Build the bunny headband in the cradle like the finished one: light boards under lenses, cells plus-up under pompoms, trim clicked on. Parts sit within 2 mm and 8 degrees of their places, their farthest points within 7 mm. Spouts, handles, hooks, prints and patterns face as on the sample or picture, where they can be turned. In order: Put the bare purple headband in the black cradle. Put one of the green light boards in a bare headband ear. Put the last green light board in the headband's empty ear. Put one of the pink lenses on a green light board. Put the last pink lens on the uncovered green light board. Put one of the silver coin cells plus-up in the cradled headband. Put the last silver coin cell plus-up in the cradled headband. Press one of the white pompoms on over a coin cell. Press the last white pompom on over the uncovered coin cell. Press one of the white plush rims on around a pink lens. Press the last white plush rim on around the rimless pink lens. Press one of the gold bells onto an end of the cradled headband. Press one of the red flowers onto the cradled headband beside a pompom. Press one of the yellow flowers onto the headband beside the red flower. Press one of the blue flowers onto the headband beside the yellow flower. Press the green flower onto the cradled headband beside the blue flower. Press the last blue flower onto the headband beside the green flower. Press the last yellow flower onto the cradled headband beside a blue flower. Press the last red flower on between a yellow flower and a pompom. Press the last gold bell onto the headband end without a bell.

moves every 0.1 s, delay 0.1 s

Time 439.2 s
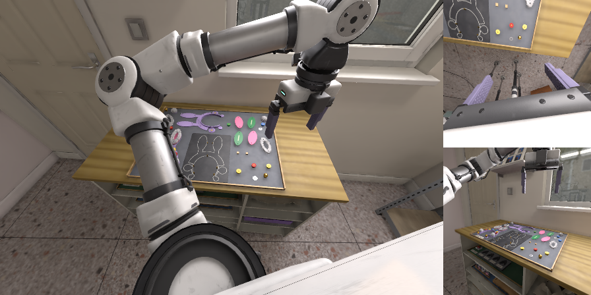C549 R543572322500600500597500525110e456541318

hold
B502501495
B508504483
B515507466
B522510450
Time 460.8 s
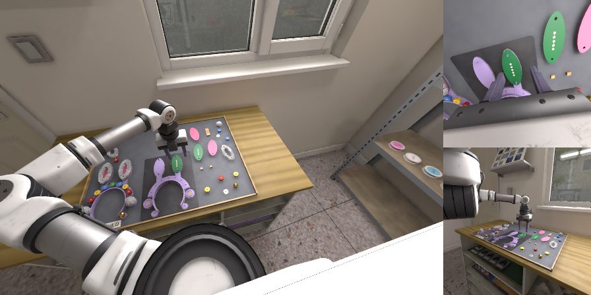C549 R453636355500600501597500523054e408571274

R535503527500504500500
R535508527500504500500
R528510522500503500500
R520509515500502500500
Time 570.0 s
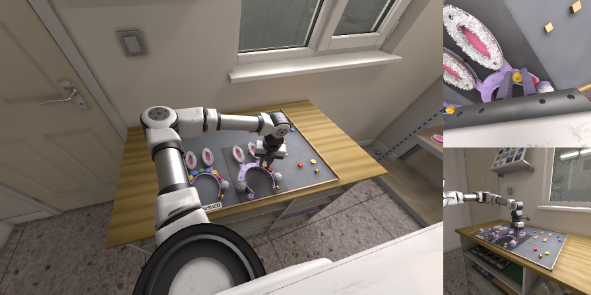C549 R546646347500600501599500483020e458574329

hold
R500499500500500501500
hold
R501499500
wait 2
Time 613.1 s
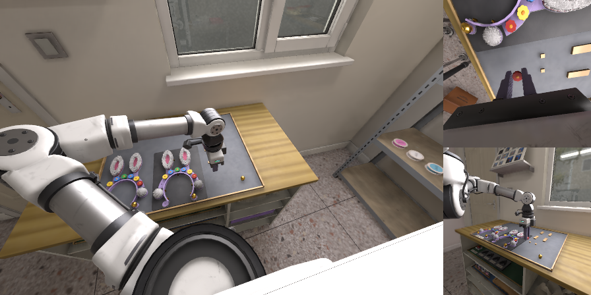C549 R488635337500600500472500596019e416556286

R444500487
R444501487
R444501487
R445502487
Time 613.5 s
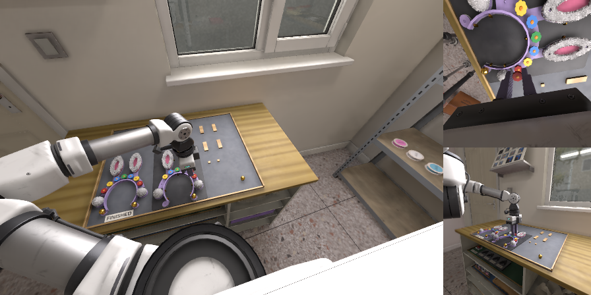C549 R465636332500600500473500596019e408556264

R445505487
R451508489
R462510491
R477508495e498509486
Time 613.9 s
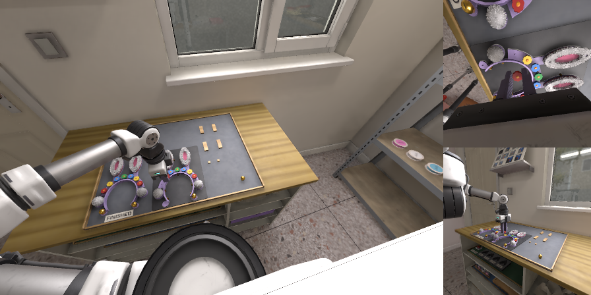C549 R441638326500600500473500596019e405559244

R490504498e499506495
hold
hold
hold
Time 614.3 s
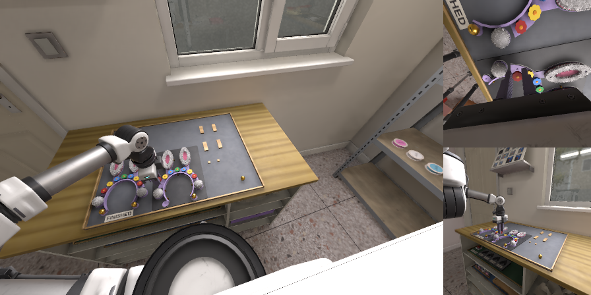C549 R437639325500600500473500596019e405560243

hold
R501510500500501500500
R501518500
R501517500
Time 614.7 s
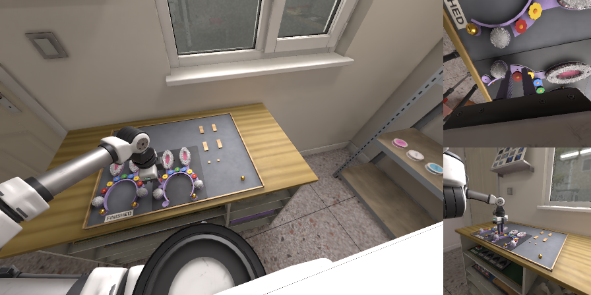C549 R437642325500600500474500596019e405561243

R500510500
R500505500
R500505500
R501506500
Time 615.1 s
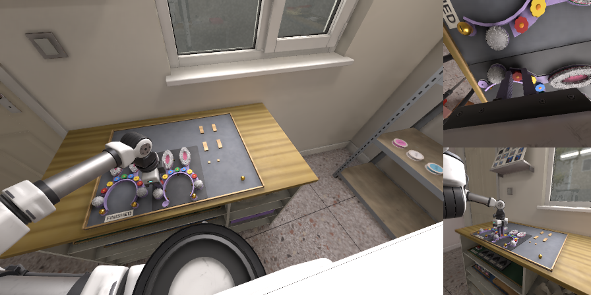C549 R437646325499600500474500596019e404563244

R501507500
R500511500
R500513500
hold
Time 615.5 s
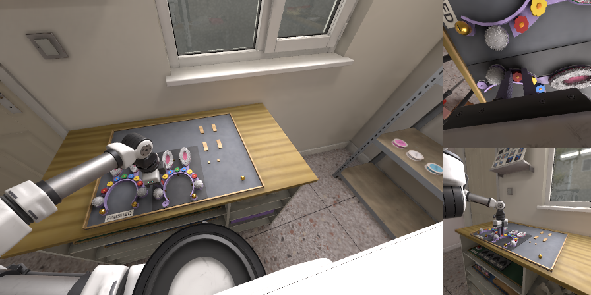C549 R437647326499600500474499596020e404564245

R500509500
R500504500
R500499500
R500498500
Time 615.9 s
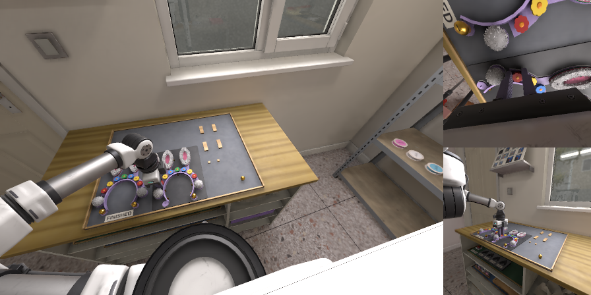C549 R437647325500600500474500596020e404564245

hold
hold
hold
R500499500500500499510
R500499500500500499506
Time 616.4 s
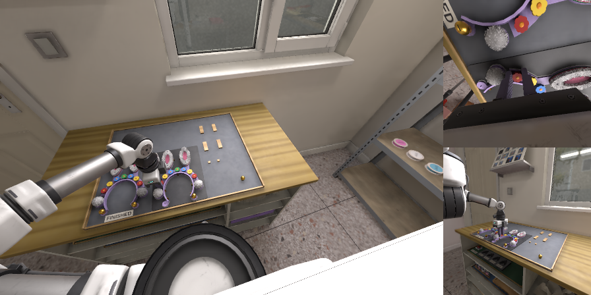C549 R437647325499600500474500596020e404564245

hold
hold
hold
R500493499
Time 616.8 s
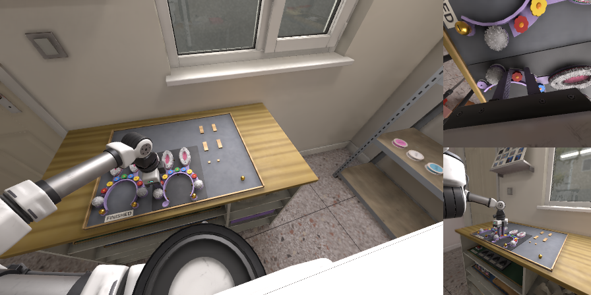C549 R437647325500600500474500596028e404564245

R501484500
R510476501500501501500
R524472502
R539479503500503500500
